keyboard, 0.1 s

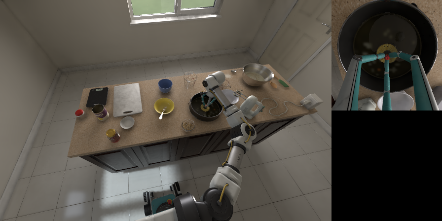R 331 865 648, 0 100 -1, 27 1 96, 13, tips 0 -13 199, 12 7 199, -11 7 199. Base. Head -15 55. Camera 1819, 0 82 57, 100 0 0

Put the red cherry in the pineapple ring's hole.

> f3 x13
